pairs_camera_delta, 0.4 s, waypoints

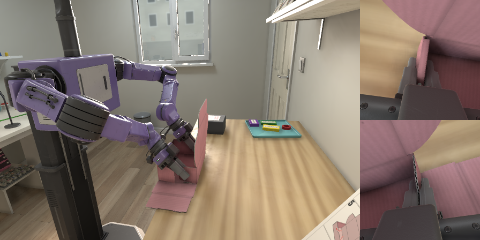R 21 196 800, 72 69 -6, -39 32 -86, 7. L 73 126 993, 63 77 10, -25 32 -91, 15. Base. Camera 1305, -5 -94 -33

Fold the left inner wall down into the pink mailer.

R: position x=+1 y=+5 z=+0 rotation rx=+0.0 ry=+0.2 rz=-0.2 grip=-7 | L: position x=+1 y=+1 z=+1 rotation rx=+0.5 ry=+0.1 rz=-0.1 grip=-15 | base forward=+0 left=+0 turn_left=+0.0
